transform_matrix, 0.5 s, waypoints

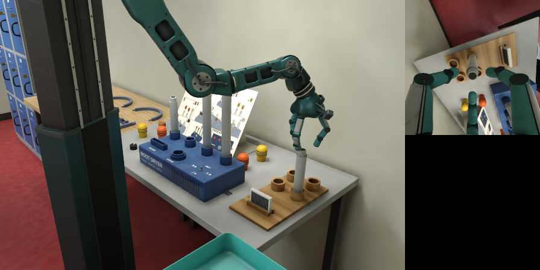R 476 318 217, 0 0 -100, -95 -33 0, 60, tips 0 -38 152, 33 19 152, -33 19 152. Base. Camera 653 -725 676, -41 82 -39, 89 45 -1
matrix: 0.326 -0.945 -0.003 0.476 -0.945 -0.326 0.000 0.318 -0.001 0.003 -1.000 0.217; gripper: 0.060; thumb: 0.000 -0.038 0.152; index: 0.033 0.019 0.152; middle: -0.033 0.019 0.152
base: 0.000 0.000 0.000

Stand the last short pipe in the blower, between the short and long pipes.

matrix: 0.328 -0.945 0.000 0.474 -0.945 -0.328 0.000 0.319 0.000 0.000 -1.000 0.195; gripper: 0.050; thumb: 0.000 -0.033 0.152; index: 0.029 0.017 0.152; middle: -0.029 0.017 0.152
